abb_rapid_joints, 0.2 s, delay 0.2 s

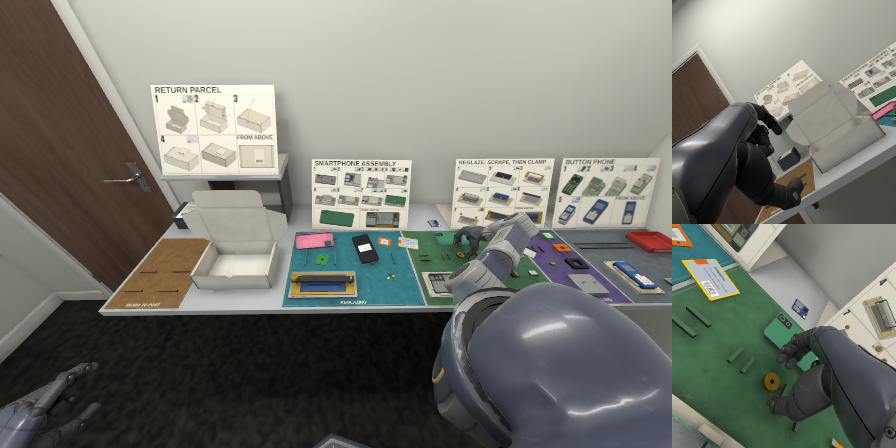R joints 65 61 26 27 10 -67 -65, 373 -755 41, -1 0 -100, 94 -33 -1, 41, tips 15 19 124, 24 75 125, 6 75 125, -10 40 66, -22 39 60. L joints 23 4 32 100 91 -92 -77, 430 279 174, 64 -50 -57, -45 35 -82, 42, tips 15 -8 118, 15 -86 119, 7 -44 74, -10 -40 66, -21 -39 60. Torso joints 645. Base. Head -30 40. Camera 106 -44 664, 66 -38 -65, -50 -87 0
T_ROB_R: MoveAbsJ [64.9,61.5,25.9,26.5,10.3,-67.4,-65.0], vmax, fine, tool0;
T_ROB_R: g_MoveTo 40.8;
T_ROB_R: Set_thumb [14.8,18.9,124.2];
T_ROB_R: Set_index [23.9,74.6,125.0];
T_ROB_R: Set_middle [6.3,74.9,125.4];
T_ROB_R: Set_ring [-9.6,40.3,66.0];
T_ROB_R: Set_little [-21.6,38.9,59.7];
T_ROB_L: MoveAbsJ [22.5,3.7,31.5,99.8,90.6,-91.9,-76.9], vmax, fine, tool0;
T_ROB_L: g_MoveTo 42.2;
T_ROB_L: Set_thumb [15.3,-7.6,117.9];
T_ROB_L: Set_index [14.8,-86.0,118.8];
T_ROB_L: Set_middle [6.6,-43.6,73.9];
T_ROB_L: Set_ring [-10.0,-40.3,66.0];
T_ROB_L: Set_little [-21.4,-38.9,59.7];
Set_torso [645.0];
Set_base [0.0,0.0,0.0];
Set_head [-30.0,40.1];

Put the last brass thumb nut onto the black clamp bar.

T_ROB_R: MoveAbsJ [66.1,61.3,26.3,21.5,11.2,-62.8,-67.6], vmax, fine, tool0;
T_ROB_R: g_MoveTo 40.5;
T_ROB_R: Set_thumb [14.3,19.5,124.1];
T_ROB_R: Set_index [24.2,74.7,125.0];
T_ROB_R: Set_ring [-9.6,41.0,65.9];
T_ROB_R: Set_little [-21.1,38.9,59.2];
T_ROB_L: g_MoveTo 42.3;
T_ROB_L: Set_thumb [15.2,-7.6,117.9];
T_ROB_L: Set_index [14.8,-86.2,118.8];
T_ROB_L: Set_middle [6.6,-43.2,73.5];
T_ROB_L: Set_ring [-10.0,-40.4,66.0];
T_ROB_L: Set_little [-21.2,-39.4,59.3];
Set_head [-29.9,40.1];
